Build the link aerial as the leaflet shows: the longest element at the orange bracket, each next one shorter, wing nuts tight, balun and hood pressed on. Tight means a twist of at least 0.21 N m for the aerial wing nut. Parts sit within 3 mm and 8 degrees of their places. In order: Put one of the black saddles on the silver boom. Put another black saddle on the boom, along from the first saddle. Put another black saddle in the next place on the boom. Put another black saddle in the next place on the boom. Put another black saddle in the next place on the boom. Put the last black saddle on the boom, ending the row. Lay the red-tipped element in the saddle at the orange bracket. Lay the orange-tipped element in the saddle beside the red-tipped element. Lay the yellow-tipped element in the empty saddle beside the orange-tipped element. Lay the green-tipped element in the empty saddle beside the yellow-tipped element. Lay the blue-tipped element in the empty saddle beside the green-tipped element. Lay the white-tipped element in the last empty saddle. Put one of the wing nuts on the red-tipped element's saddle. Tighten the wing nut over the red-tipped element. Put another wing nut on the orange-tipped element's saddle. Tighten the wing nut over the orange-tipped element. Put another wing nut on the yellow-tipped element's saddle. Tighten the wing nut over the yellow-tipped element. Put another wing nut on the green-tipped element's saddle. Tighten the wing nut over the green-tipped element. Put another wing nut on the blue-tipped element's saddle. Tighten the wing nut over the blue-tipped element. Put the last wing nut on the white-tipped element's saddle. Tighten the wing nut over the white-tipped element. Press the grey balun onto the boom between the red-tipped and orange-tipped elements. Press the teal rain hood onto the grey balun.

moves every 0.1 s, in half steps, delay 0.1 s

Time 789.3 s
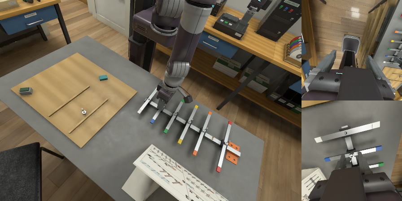C555 R536637343500600500545500589038e534513363 L619572422500600501445501416094e591481476

R500498502500394500500
R500498502500394500500
R500498502500392500500
R500498504500392500500
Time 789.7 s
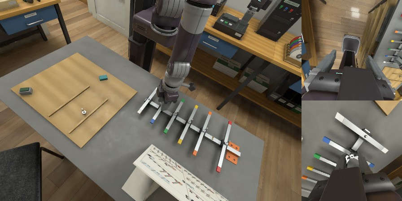C555 R536637343500600500466500594038e534513363 L619572422500600501445501416094e591481476

R500498504500394500500
R500498502498394500500
R500498502498392500500
R500498502500392502500
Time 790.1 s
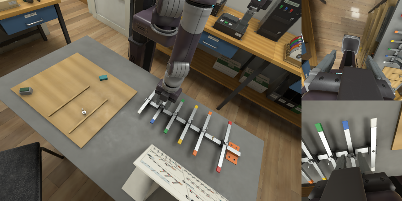C555 R536637343500600500408500539038e534513363 L619572422500600501445501416094e591481476

R500496502500392502500
R500496502500392500500
R500498502500394500500
R500498502500394502500
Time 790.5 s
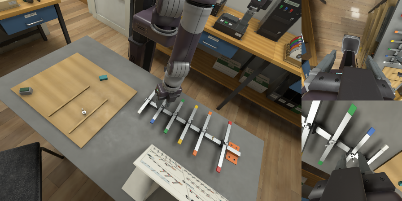C555 R536637343500600500409500459038e534512363 L619572422500600501445501416094e591481476

R500498502498392502500
R500498502498392500500
R500498504500392500500
R500498504500392502500
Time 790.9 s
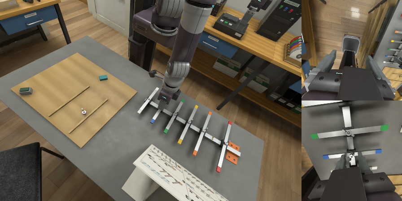C555 R536637343500600500467500406038e534513363 L619572422500600501445501416094e591481476

R500498502498394502500
R500498502498392500500
R500498502500392500500
R500498502500392502500
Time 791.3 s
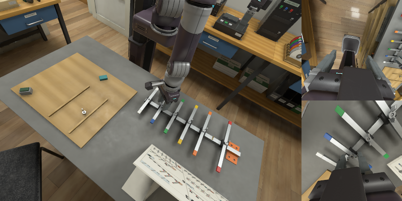C555 R536637343500600500546500411038e534513363 L619572422500600501445501416094e591481476

R500498502500394502500
R500498504500402500500
R500498504500438500500
R500496502498478500500
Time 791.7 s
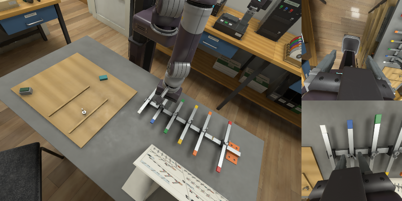C555 R536637343500600500596500471038e534513363 L619572422500600501445501416094e591481476

hold
R500498502500502500462
hold
hold
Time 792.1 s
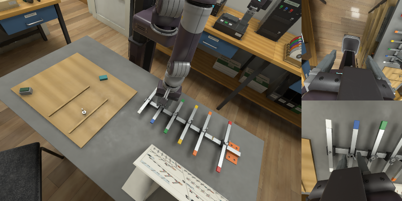C555 R536637343500600500598500481019e534513363 L619572422500600501445501416094e591481476

hold
hold
hold
R500498502500544498500
R500498502500590498500
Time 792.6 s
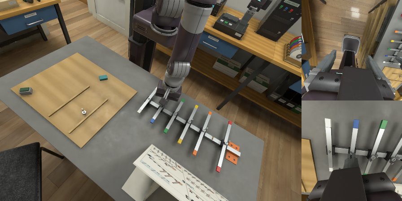C555 R536637343500600500598500480002e534513363 L619572422500600501445501416094e591481476

R500498502500604500500
R502498502500606500500
R502498502500608500500
R500498502500606498500
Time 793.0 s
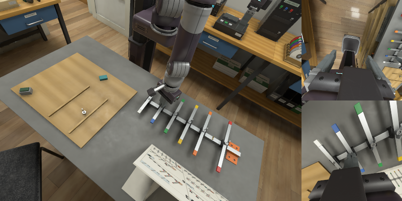C555 R536637343500600500559500419002e534512363 L619572422500600501445501416094e591481476

R500498502500606498500
R502498502500608498500
R502498502500608498500
R502498502500608498500e498502506 Le500500500
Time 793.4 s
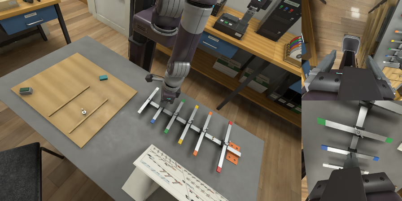C555 R536637343500600500483500402002e534512362 L619572422500600501445501416094e591481476

R500498500500608498500
R500498500498608498500
R500498500498606498500
R500498500498608498500
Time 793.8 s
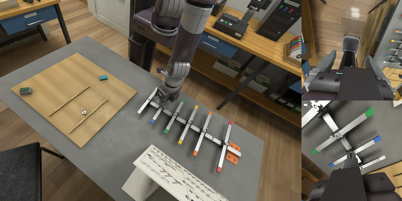C555 R536637343500600500416500445002e534513363 L619572422500600501445501416094e591481476

R500498502498608498500
R500498502498608500500
R500498502498606500500
R500498502498606500500
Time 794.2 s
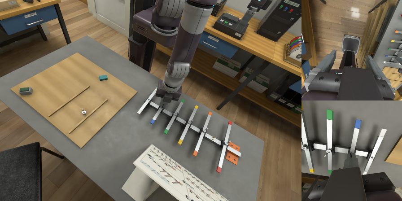C555 R536637343500600500403500524002e534512362 L619572422500600501445501416094e591481476

R498498504498608500500
R498498504500606500500
R498500504500606500500
R500500504500606498500
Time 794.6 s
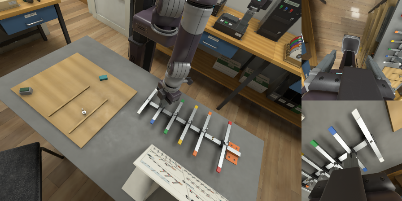C555 R536637343500600500450500587002e534512362 L619572422500600501445501416094e591481476

R500500504500608498500
R498500506500608498500
R500500506500608498500e498502506 Le500500500
R500500504500606498500
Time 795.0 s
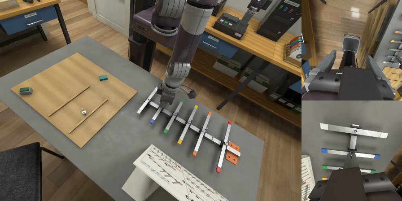C555 R536637343500600500529500596002e534512362 L619572422500600501445501416094e591481476

R500500504500606498500
R502500504500602498536
R502498504498562500500
R502498504498520500500
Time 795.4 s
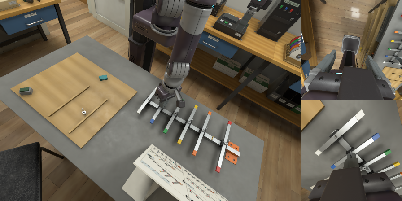C555 R535637343500600501589500547004e534513362 L619572422500600501445501416094e591481476

hold
R500498502500492500500
R500498502500454500500
R500498502500414500500
